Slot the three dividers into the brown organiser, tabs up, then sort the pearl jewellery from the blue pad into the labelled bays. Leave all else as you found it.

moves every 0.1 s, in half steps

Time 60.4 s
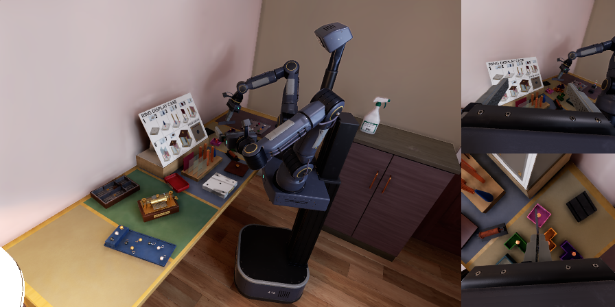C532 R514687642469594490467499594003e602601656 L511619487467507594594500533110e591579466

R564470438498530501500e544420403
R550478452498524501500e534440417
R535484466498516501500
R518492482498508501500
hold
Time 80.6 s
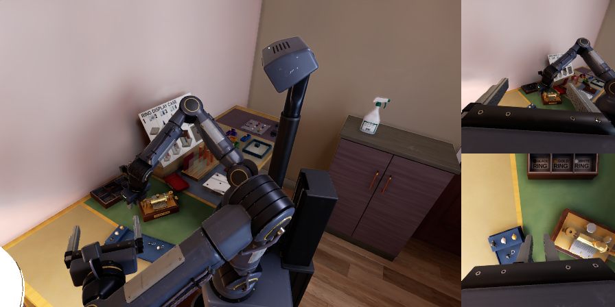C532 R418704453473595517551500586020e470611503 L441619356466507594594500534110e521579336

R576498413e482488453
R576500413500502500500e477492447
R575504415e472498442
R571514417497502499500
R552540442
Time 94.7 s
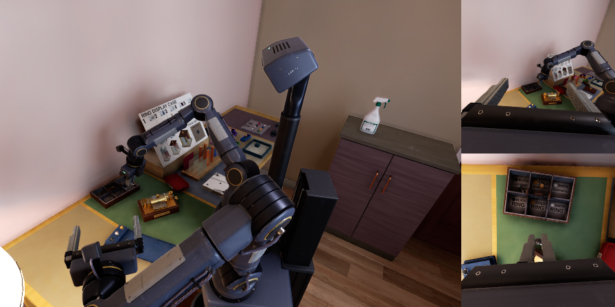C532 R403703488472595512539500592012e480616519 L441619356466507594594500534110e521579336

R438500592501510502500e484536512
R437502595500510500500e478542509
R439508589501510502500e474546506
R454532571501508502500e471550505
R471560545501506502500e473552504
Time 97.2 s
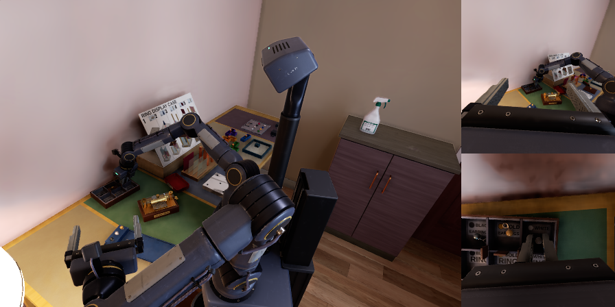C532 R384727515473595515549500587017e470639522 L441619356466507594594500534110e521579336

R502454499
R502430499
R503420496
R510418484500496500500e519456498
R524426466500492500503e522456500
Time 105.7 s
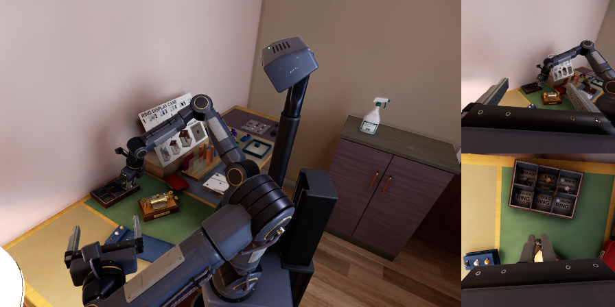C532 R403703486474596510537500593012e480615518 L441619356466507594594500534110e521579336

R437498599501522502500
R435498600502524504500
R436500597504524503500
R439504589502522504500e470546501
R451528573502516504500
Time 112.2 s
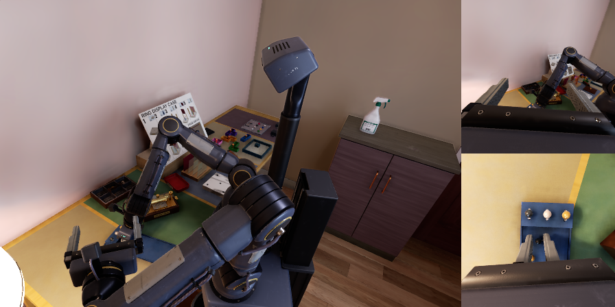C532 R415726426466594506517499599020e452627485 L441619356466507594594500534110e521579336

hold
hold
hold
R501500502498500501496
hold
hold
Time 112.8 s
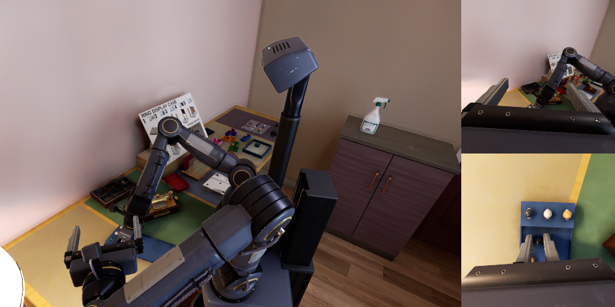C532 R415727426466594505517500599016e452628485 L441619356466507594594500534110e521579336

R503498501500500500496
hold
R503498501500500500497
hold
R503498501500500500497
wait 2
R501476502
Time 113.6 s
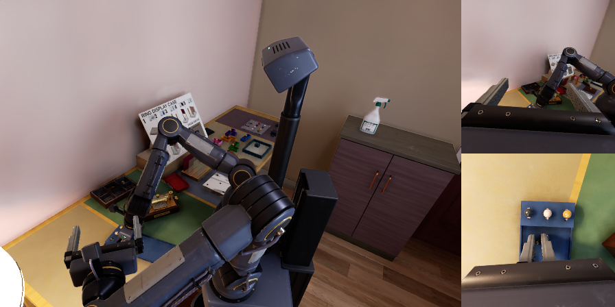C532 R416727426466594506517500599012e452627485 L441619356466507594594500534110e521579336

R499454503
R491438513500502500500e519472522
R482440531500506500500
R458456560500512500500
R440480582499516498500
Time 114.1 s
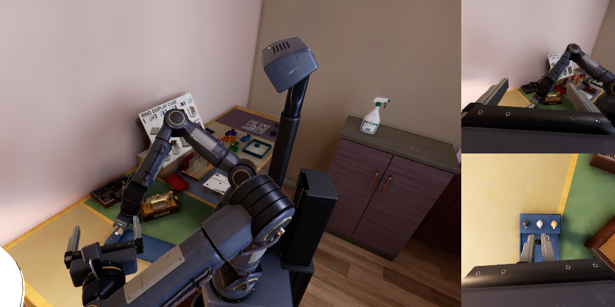C532 R411714432467594507521500598012e457621491 L441619356466507594594500534110e521579336

R431496596499518498500
R429498601500518500500e509518542
R431500597500518500500e507522537
R431500597500520500500e503524530
R431498596501520502500e500526522
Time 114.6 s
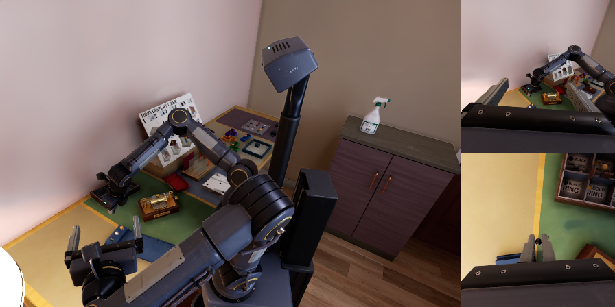C532 R395714454469595511535500594012e460625501 L441619356466507594594500534110e521579336

R428498599501520502500
R432500595500518500500
R431498596501518502500
R430498598501518502500
R431500593501518502500
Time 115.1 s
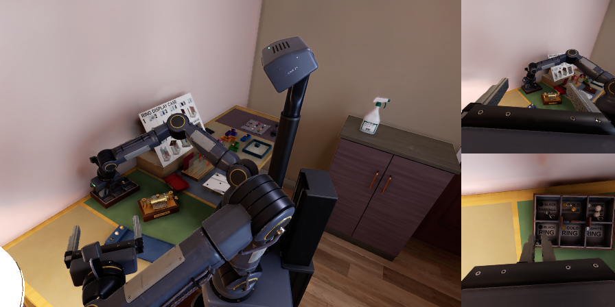C532 R374714481472594517551500586012e458633503 L441619356466507594594500534110e521579336

R441516581501516502500
R453534565501514502500e479562488
R473550537
R491554513
R500540500
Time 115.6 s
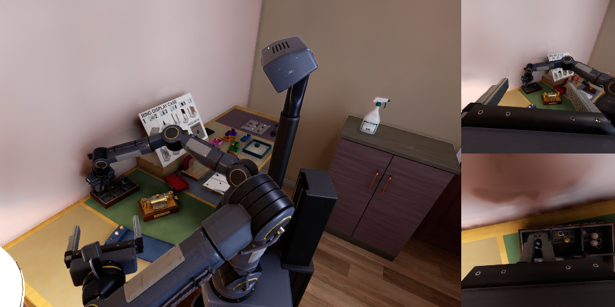C532 R364723495473594520559500581012e453646501 L441619356466507594594500534110e521579336

R502520499501500502505
R504508498
hold
hold
hold
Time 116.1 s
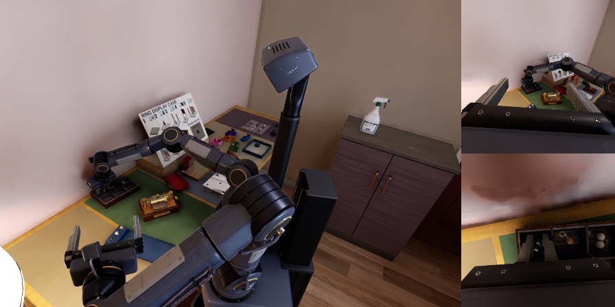C532 R364726495473594520559500580017e453647501 L441619356466507594594500534110e521579336

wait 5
R502498499
hold
hold
hold
R502478499
R504458498
R512442488500496500500
R524448475499490498500
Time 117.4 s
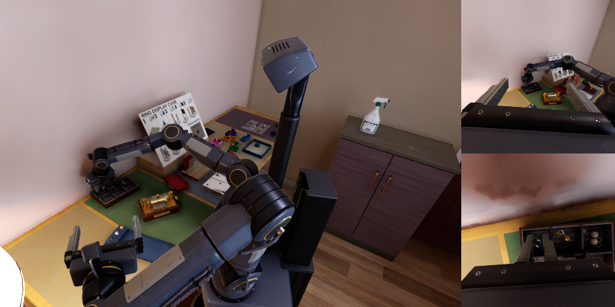C532 R365720494472594520559500581017e454643501 L441619356466507594594500534110e521579336

R541464451498478496500
R559486429499468494503e521466521
R569496413499462494500e521470521
R569498413498462496500
R571500413498462496500
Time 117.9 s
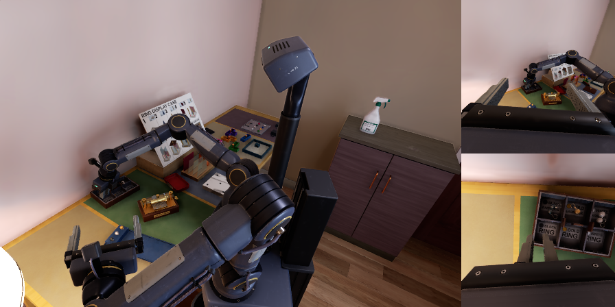C532 R378715476472595512535499594020e459632506 L441619356466507594594500534110e521579336

R571500413498464496500
R570500411498462496500e509482500
R569500413497462499500e507488501
R571500413497462499500e503490496
R570500415498462501500
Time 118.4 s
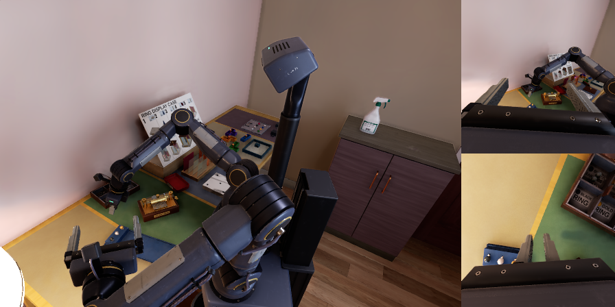C532 R396715454471596501502500600020e462627506 L441619356466507594594500534110e521579336

R573500412498462501500
R572498410498462501500
R569498413499462503500e490496480
R569500413497462504500
R566502420497466504500
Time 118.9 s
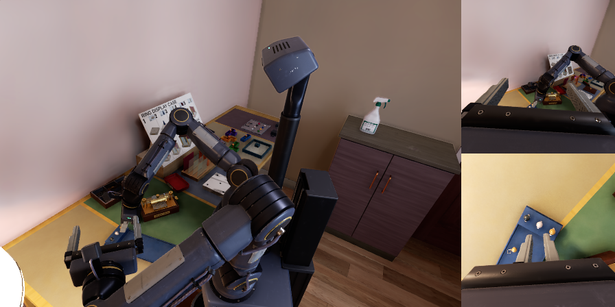C532 R414716431470595490469500595020e460624501 L441619356466507594594500534110e521579336

R558502428500470504500
R543508451499478503500
R526514472499486503500
R511512490
R505504496500498500500
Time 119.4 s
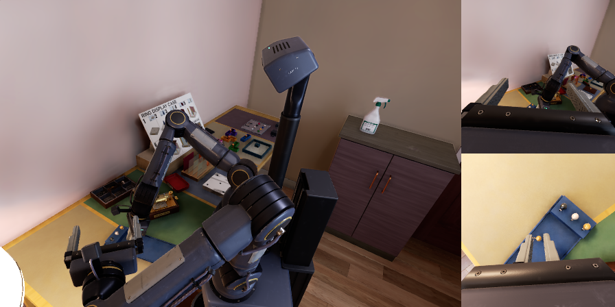C532 R423718419470594484453500588020e457625495 L441619356466507594594500534110e521579336

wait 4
R502500504
hold
hold
R501498502
hold
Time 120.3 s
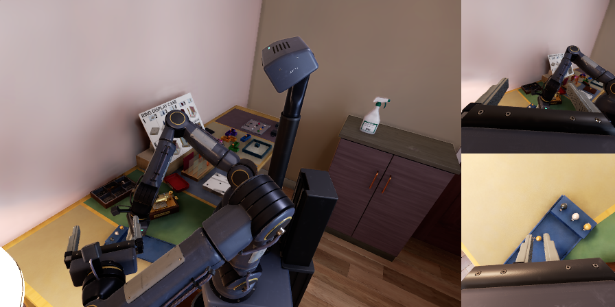C532 R423718419471594484453500588020e457625495 L441619356466507594594500534110e521579336

hold
R503514501
R503530501e488526499
R502538499
R501534502
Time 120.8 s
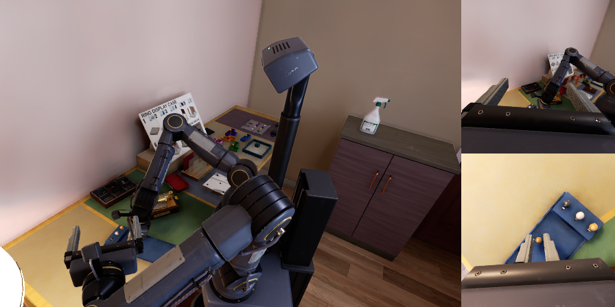C532 R423724419471594484453500588020e455629495 L441619356466507594594500534110e521579336

R503524501
R503514501
hold
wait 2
R503498501500500500496
hold
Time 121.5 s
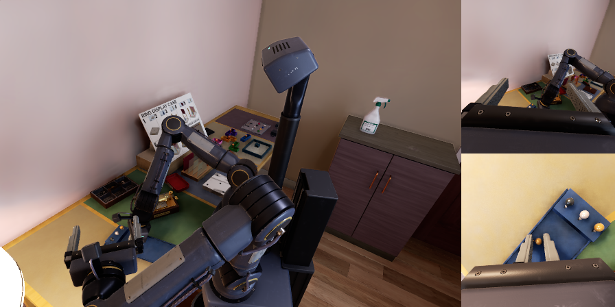C532 R423727419471594484453500588020e454631494 L441619356466507594594500534110e521579336

hold
hold
R501500502498500501496
hold
R503500501500500500497
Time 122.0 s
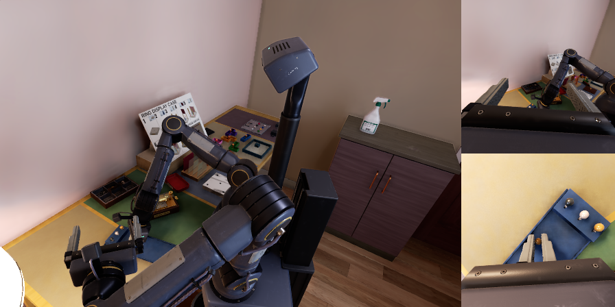C532 R423727419470594484453500588012e454631494 L441619356466507594594500534110e521579336

hold
R503500501500500500497
hold
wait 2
R501476502 L501508511493500508460
R500454504 L500520522485502516460
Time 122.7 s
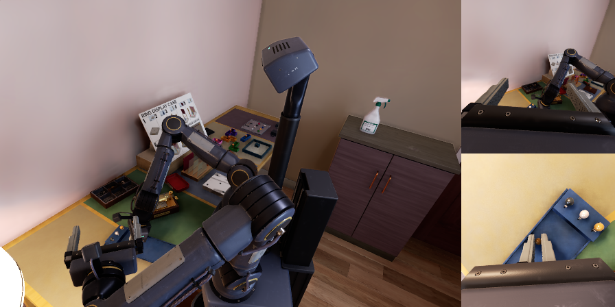C532 R423726420471594484453500588012e455630495 L441620356466508594594502534110e521579336

R488436521500496500500 L499534538475502526460
R474436543500494500500e534470543 L495544549467504533460
R459458571500490500500e537492562 L494550556463506538460
R449484589502486499500 L495554558460508541460
R442498597502484499500 L495558558458510542460
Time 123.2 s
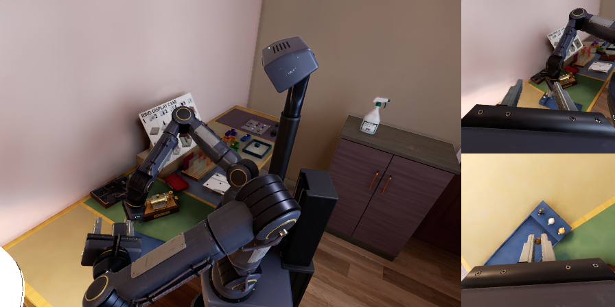C532 R417714430472594483448500585012e463625506 L439630367466522591591534526057e524579336

R440498597500484500500 L496556555457514540460
R440498597500484500500e527536556 L496554553458516538464
R441498599500484500500e522542550 L501556553456516539500
R442500597500484500500e517542541 L502554550459518540500
R441498599501484502500e514540533 L504552549458522538500
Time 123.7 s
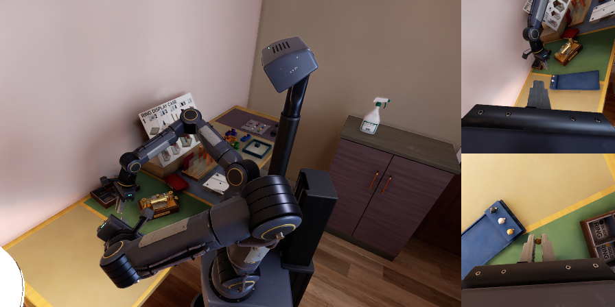C532 R401714455475595479437501577012e469633519 L438645381465543583573568495000e525579336

R441500595501486502500e507542523 L504552545459524535500
R440498597501486502500e502542517 L507550543459524535500
R441498595500484500500 L510548540459526535500
R442498597500484500500 L514546538458528533500
R441500595501484502500 L516546537459530531500
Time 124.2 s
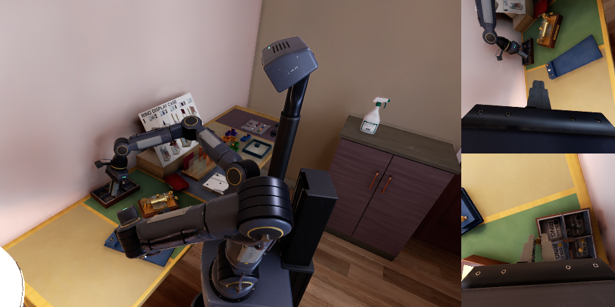C532 R384714482479594475426501567012e469644523 L439659393466562571540577451000e522579335

R441502595501486502500 L516544534458532529500
R450518580501488502500 L518544533460534528500
R463536558501490502500 L517542532461534525500
R481550534 L521542530460534524500
R494550512 L517534525466532521500
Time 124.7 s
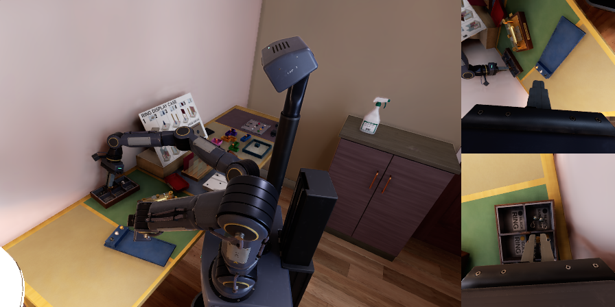C532 R372720500481594472420501559008e462655516 L443671402469577555503559419000e515579335

R501538502501500502497 L516526519473526517500
R501518502 L510516511483516510500
R503504501
Re498510501
hold
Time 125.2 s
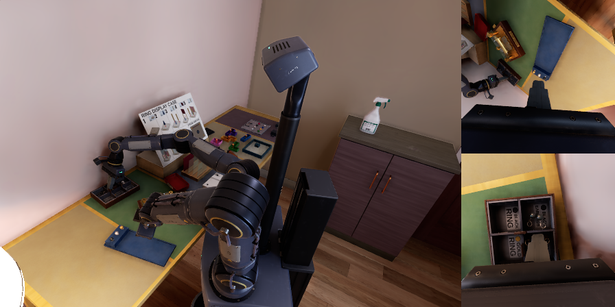C532 R372726501480594473420500559000e462658516 L445675405469582548488547413000e511579336

hold
R502498499
hold
hold
hold
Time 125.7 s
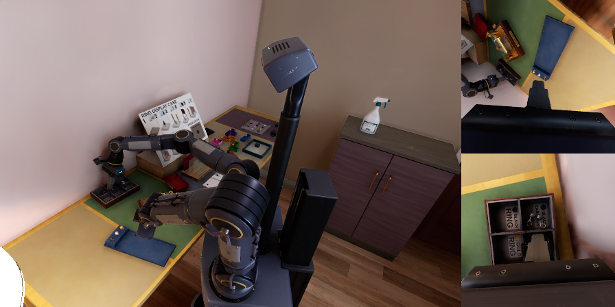C532 R372726501480594473420500559000e462658516 L445675405469582548488547413000e511579336

hold
R502476499500500500517 L508506503493508503500
R504456494 L513514509484518508500
R511444472500496500500 L523524516473530513500
R523454447500492500500 L527530518465538515500
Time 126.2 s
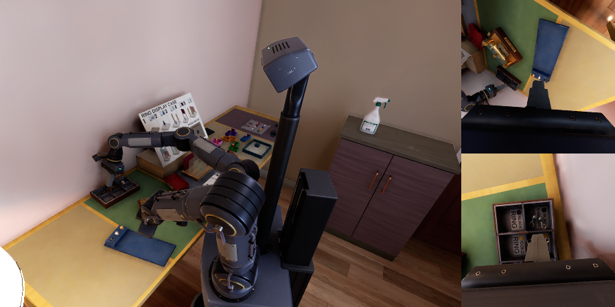C532 R373719499480594473419500559006e463654517 L447678407470585543476537410000e509579338

R535470416500490500500 L529534519460544515500
R543488400500488500508e511476510 L525536519461544512500
R546498389498486501500e507484505 L520548524463544511500
R545498390498486501500e502488499 L509562527469538508500
R546498389500486500500e493488490 L489580532478526506500
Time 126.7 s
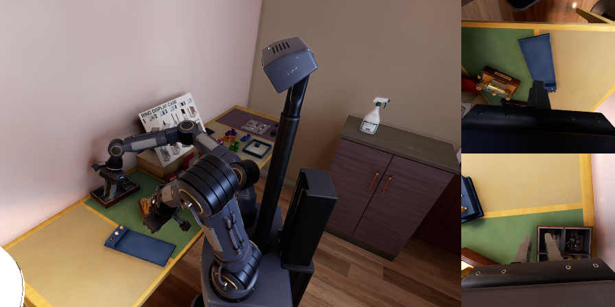C532 R383716475483594470413500550025e465647520 L452689413474593525441504419000e495579350

R546496387500486500500 L471592536490512503500
R545498390498486501500 L462598536
R546498387498486501500 L461596534
R546498389498486501500e475494467 L468590526501500502500
R545498390500486500500e474498464 L479580517
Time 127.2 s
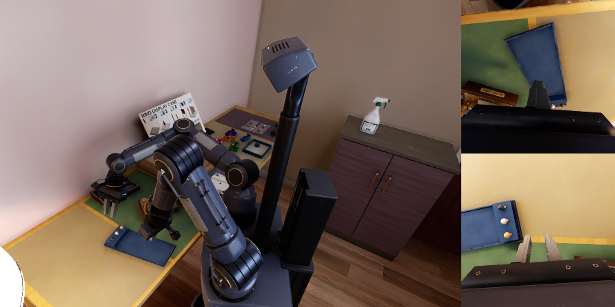C532 R394715446486594468408500539025e461643514 L443714422474594521436500423000e478588382

R545498394498486501500 L490564507
R542498398498486501500 L495546503
R532502424498490501500 L497524499
R522504445500494500500
R512504474
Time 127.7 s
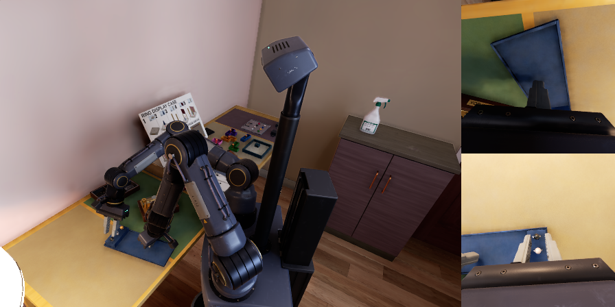C532 R403716425489594466405499530025e456642505 L442724423474594522436500423000e480595401

R504500489500498500500
hold
hold
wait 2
L504498498
R503500496 L505498497
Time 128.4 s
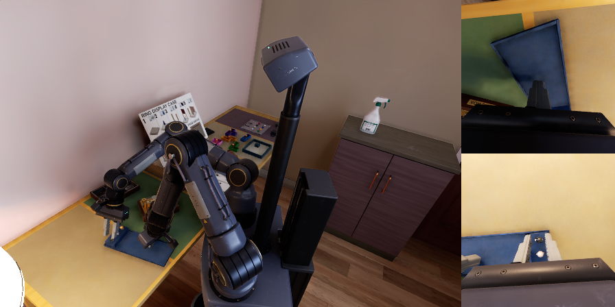C532 R403716423489593466404500529025e455642504 L442724423473594522436500423000e480595401

hold
hold
R502498499
hold
R500504500 L502504499
R500516500 L500514500
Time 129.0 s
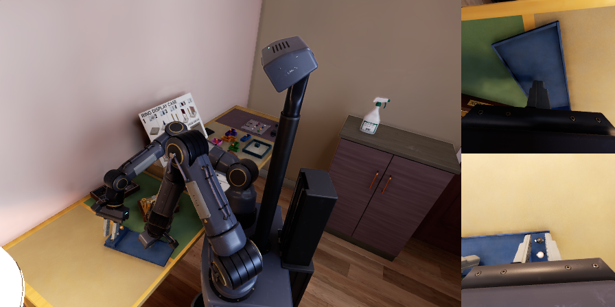C532 R403717423489594466404500529025e455642504 L442725423474594522436500423000e480595402

R501524502 L500520500
R501524502e496524502 L500520500
R500520500e496524500 L500516500
R501514497e497514499 L500512500
R501508497500500500500 L502510499
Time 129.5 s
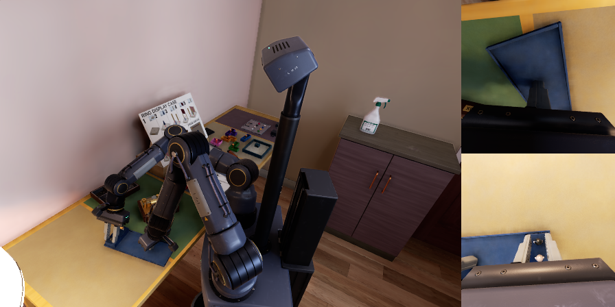C532 R403722424489594466404500529025e454646504 L442728423473594522436500423000e481599408

hold
hold
R502498499
R502498499500500500494
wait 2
R502498499500500500494
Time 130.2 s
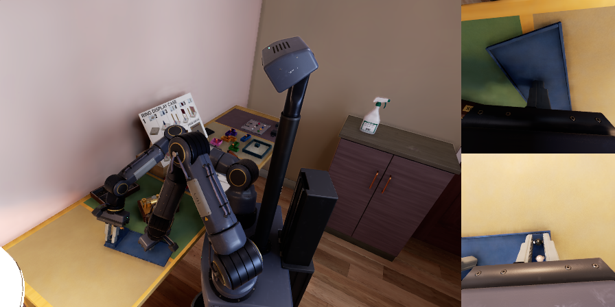C532 R403723423490593466404500529019e454647504 L442729423473594522436500423000e481599408

hold
R502498499500500500494
hold
R502498499500500500494
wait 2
R502478499
R501456502
R497438508500504500500
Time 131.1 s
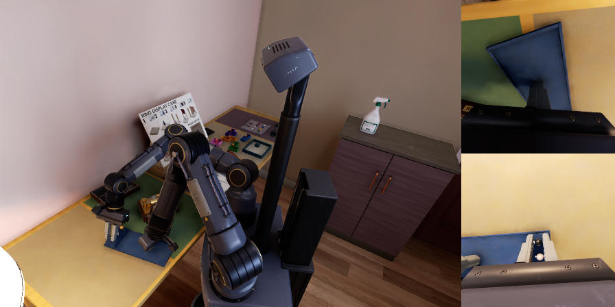C532 R403719424489593466404500529017e455644504 L442729423473594522436500423000e481599408

R491438522502512499500
R477456553504526498500
R464480582505540497500e522482527
R455496601505548497500
R453500605504550498500
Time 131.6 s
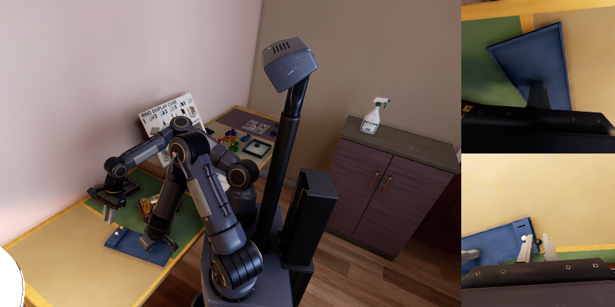C532 R396710439483595472415500552017e460637509 L442729423473594522436500423000e481599408

R452498607502552499500
R454498607503552501500e520492524
R454498607501552502500
R454500602499550503500
R453500605498552505500
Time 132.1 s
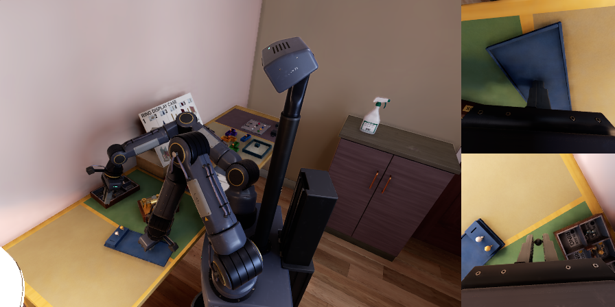C532 R384710467473595483447500585017e465635515 L442729423473594522436500423000e481599408

R457504596498548505500
R468522573500536504500e503518510
R481544543499522503500
R493554517
R499550507
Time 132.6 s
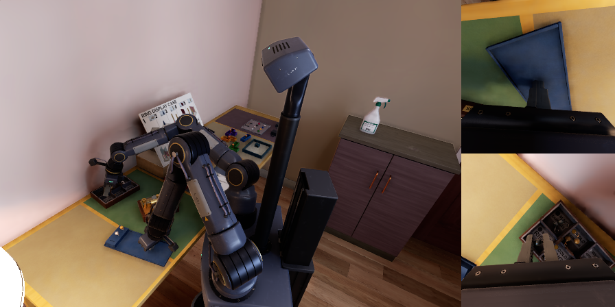C532 R376718483466594490472500596017e465639517 L442729423473594522436500423000e481599408

R502536499501500502500
R501518497501500502510
R503506496500500500505
hold
hold
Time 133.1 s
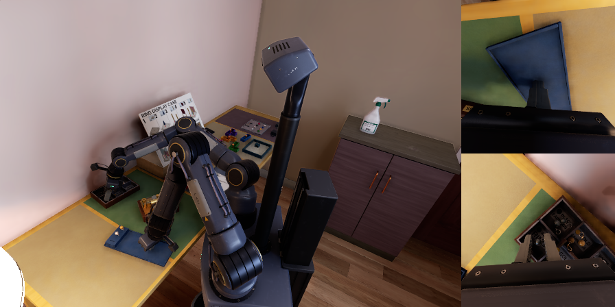C532 R376723483466593490472500596024e464642517 L442729423473594522436500423000e481599408

hold
hold
hold
hold
hold
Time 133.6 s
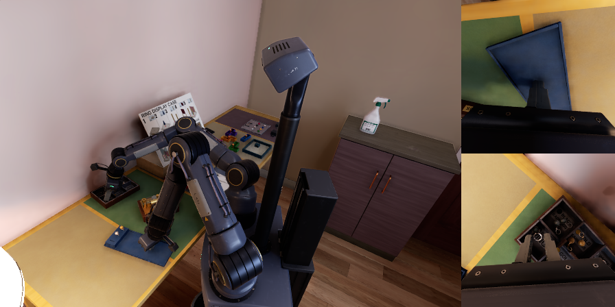C532 R376723483466593490472500596022e464642517 L442729423473594522436500423000e481599408

hold
R501476497
R504456494500498500500
R519454466502482499500
R536472436505466496503e504486498
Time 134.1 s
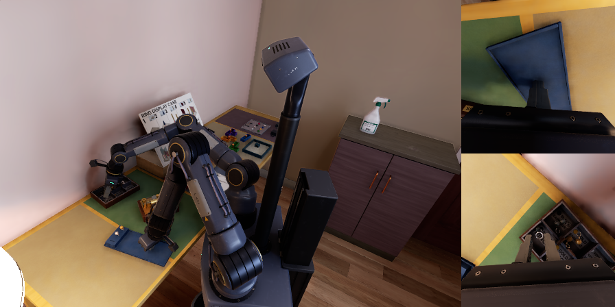C532 R377717481466594489468500595022e466638517 L442729423473594522436500423000e481599408

R550486410504452494500e497496495
R556494400502446495500e492504493
R561498395501442497500
R562498393501440497500
R562498393499442498500
